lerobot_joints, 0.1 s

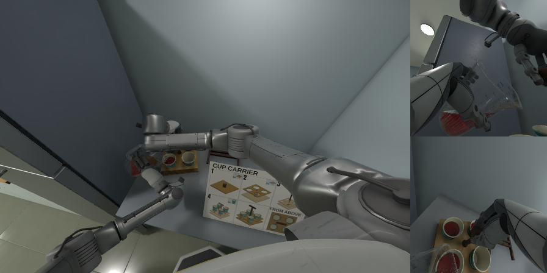R joints 56 14 -70 77 23 -98 111, 692 -18 198, 0 0 -100, 75 -66 0, 12, tips 15 31 135, 25 56 135, 7 63 137, -11 69 132. L joints 27 16 -70 79 102 98 -46, 628 117 167, 97 14 -21, -12 -49 -86, 104, tips 9 10 133, 25 -113 133, 6 -111 136, -11 -112 131. Torso joints 930. Base. Head -17 49. Camera 132 -22 826, 63 -20 -75, -29 -96 0
{"right_j1.pos": 56.3, "right_j2.pos": 13.7, "right_j3.pos": -70.1, "right_j4.pos": 76.9, "right_j5.pos": 22.8, "right_j6.pos": -98.2, "right_j7.pos": 111.4, "right_grip.pos": 12, "right_thumb_x.pos": 15.3, "right_thumb_y.pos": 31.2, "right_thumb_z.pos": 135.4, "right_index_x.pos": 24.6, "right_index_y.pos": 56.3, "right_index_z.pos": 134.6, "right_middle_x.pos": 7.2, "right_middle_y.pos": 62.9, "right_middle_z.pos": 136.8, "right_ring_x.pos": -11.1, "right_ring_y.pos": 69.4, "right_ring_z.pos": 132.4, "left_j1.pos": 26.8, "left_j2.pos": 16.2, "left_j3.pos": -70.3, "left_j4.pos": 79.1, "left_j5.pos": 102.0, "left_j6.pos": 98.4, "left_j7.pos": -46.2, "left_grip.pos": 100, "left_thumb_x.pos": 8.8, "left_thumb_y.pos": 9.8, "left_thumb_z.pos": 132.8, "left_index_x.pos": 24.8, "left_index_y.pos": -113.2, "left_index_z.pos": 132.8, "left_middle_x.pos": 6.4, "left_middle_y.pos": -110.7, "left_middle_z.pos": 135.6, "left_ring_x.pos": -11.2, "left_ring_y.pos": -111.5, "left_ring_z.pos": 131.4, "t1.pos": 930.0, "forward.pos": 0.0, "left.pos": 0.0, "turn_left.pos": 0.0, "pan.pos": -17.1, "tilt.pos": 48.7}

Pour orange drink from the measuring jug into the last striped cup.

{"right_j1.pos": 57.2, "right_j2.pos": 8.9, "right_j3.pos": -66.9, "right_j4.pos": 69.2, "right_j5.pos": 24.0, "right_j6.pos": -104.5, "right_j7.pos": 119.5, "right_grip.pos": 0, "right_thumb_x.pos": 17.8, "right_thumb_y.pos": 47.3, "right_thumb_z.pos": 131.9, "right_index_x.pos": 24.2, "right_index_y.pos": 53.3, "right_index_z.pos": 134.1, "right_middle_x.pos": 6.2, "right_middle_y.pos": 59.0, "right_middle_z.pos": 135.4, "right_ring_x.pos": -11.3, "right_ring_y.pos": 66.2, "right_ring_z.pos": 131.5, "left_j1.pos": 25.6, "left_j2.pos": 14.4, "left_j3.pos": -69.8, "left_j4.pos": 78.5, "left_j5.pos": 99.1, "left_j6.pos": 98.5, "left_j7.pos": -48.2, "left_grip.pos": 87, "left_thumb_x.pos": 11.1, "left_thumb_y.pos": -39.8, "left_thumb_z.pos": 134.8, "left_index_x.pos": 23.8, "left_index_y.pos": -90.1, "left_index_z.pos": 137.2, "left_middle_x.pos": 6.9, "left_middle_y.pos": -95.1, "left_middle_z.pos": 136.2, "left_ring_x.pos": -11.4, "left_ring_y.pos": -106.0, "left_ring_z.pos": 132.5, "t1.pos": 930.1, "forward.pos": 0.0, "left.pos": -0.1, "turn_left.pos": 0.0, "pan.pos": -17.1, "tilt.pos": 48.7}
